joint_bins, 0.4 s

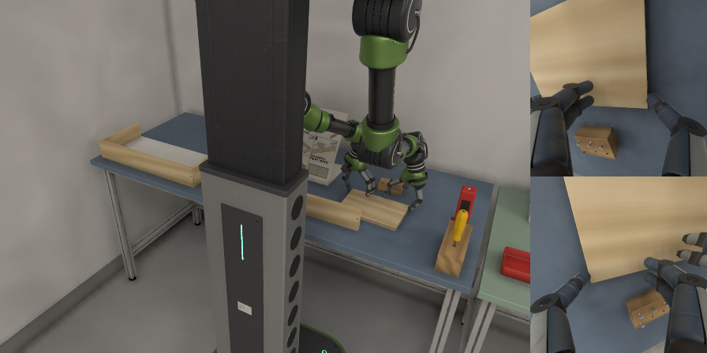R joints 3 8 69 -22 -78 -86, 495 -244 39, 1 31 -95, 4 95 31, 74, tips 0 -48 146, 12 43 147, -12 43 147. L joints -38 28 39 -22 -76 -62, 489 -94 38, -8 -29 -95, 28 91 -30, 73, tips 0 48 146, 12 -43 147, -12 -43 147. Torso joints 772. Base. Camera -880 -494 905, 74 45 -50, 51 -86 -1

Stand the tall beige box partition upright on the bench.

132 122 151 134 114 116 115 128 131 127 128 128 128 128 128 128 126 107 178 128 108 122 116 128 126 127 128 128 128 128 128 128 128 128 128 128
